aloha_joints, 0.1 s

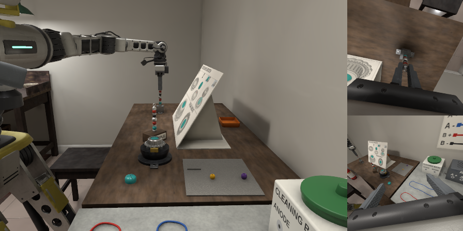R joints -10 47 61 129 -69 89 -28, 321 -336 313, 66 65 -38, 73 -68 9, 110. L joints 103 75 -112 38 -80 86 149, 362 697 136, 0 0 -100, -12 99 0, 14. Torso joints 391. Base. Camera 544 -606 346, -8 96 -27, 100 8 0
[1.794, 1.302, -1.963, 0.660, -1.396, 1.507, 2.603, 0.13, -0.180, 0.813, 1.065, 2.253, -1.200, 1.549, -0.489, 1.00, 0.391, 0.000, 0.000, 0.000]

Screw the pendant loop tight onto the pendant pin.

[1.778, 1.304, -1.934, 0.660, -1.409, 1.511, 2.167, 0.08, -0.180, 0.813, 1.065, 2.253, -1.200, 1.549, -0.489, 1.00, 0.391, 0.000, 0.000, 0.000]
